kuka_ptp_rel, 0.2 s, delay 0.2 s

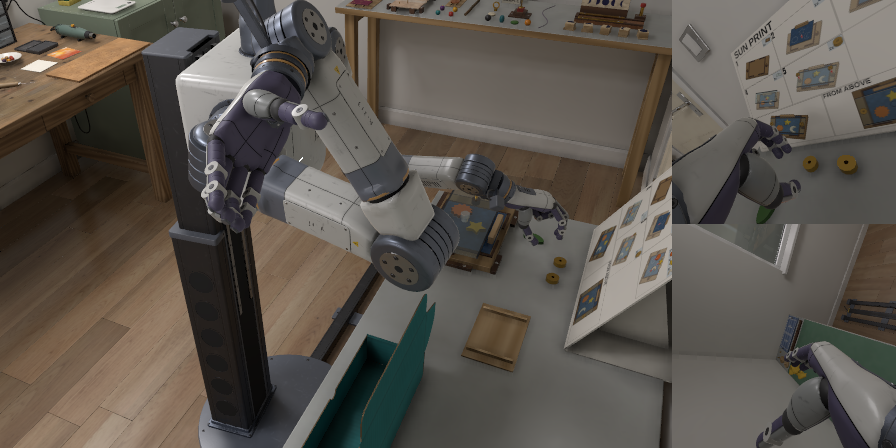R joints 79 13 14 131 108 107 -96, 302 -534 644, 66 -75 5, -62 -58 -53, 96, tips 15 -12 123, 21 106 124, 4 106 125, -13 107 122, -28 104 102. L joints 10 19 -20 108 -14 -63 50, 594 224 67, 37 -1 -93, -88 -33 -35, 37, tips 15 -21 125, 24 -73 126, 7 -73 125, -10 -40 66, -22 -39 60. Torso joints 718. Base. Camera 524 -985 940, -27 76 -59, 95 31 -3

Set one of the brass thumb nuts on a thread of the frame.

R: PTP_REL {A1 -0.03, A2 0.01, A3 0.06, A4 -0.02, A5 0.05, A6 -0.03, A7 0.03}
L: PTP_REL {A1 1.01, A2 -0.70, A3 -0.10, A4 -1.55, A5 -0.34, A6 0.21, A7 0.12}
